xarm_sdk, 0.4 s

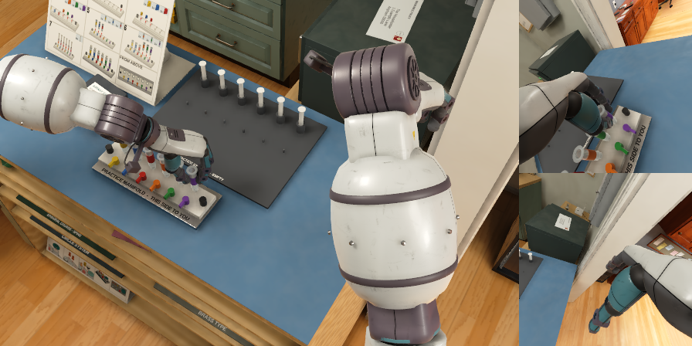R 792 -155 492, 0 0 -100, 100 0 0, 119, tips 21 -14 152, 30 130 154, 6 130 155. L 644 251 93, 1 -2 -100, -92 38 -2, 7, tips 22 -43 153, 34 -72 155, 9 -69 154. Base. Camera 285 -440 1189, 36 44 -82, 76 -65 -2
right.set_servo_cartesian([791.6, -154.6, 492.2, 179.8, 0.1, 90.0])
right.set_gripper_position(850)
right.move_thumb(21.3, -13.6, 151.9)
right.move_index(30.0, 129.6, 153.6)
right.move_middle(5.7, 130.3, 154.5)
left.set_servo_cartesian([644.4, 250.9, 92.5, -179.1, -0.9, -112.4])
left.set_gripper_position(51)
left.move_thumb(22.4, -43.2, 152.9)
left.move_index(33.6, -72.5, 154.6)
left.move_middle(9.2, -69.0, 154.2)
base.move(0.0, 0.0, 0.0)

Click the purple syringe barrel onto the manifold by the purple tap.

right.set_servo_cartesian([791.9, -154.9, 492.0, 179.8, 0.1, 90.0])
right.move_thumb(21.2, -13.5, 151.9)
right.move_index(30.0, 129.5, 153.6)
right.move_middle(5.7, 130.2, 154.5)
left.set_servo_cartesian([644.2, 251.2, 83.4, -179.1, -0.9, -112.4])
left.set_gripper_position(0)
left.move_thumb(23.4, -59.3, 146.9)
left.move_index(32.6, -63.4, 151.6)
left.move_middle(8.2, -61.9, 151.1)
base.move(0.1, 0.0, 0.0)
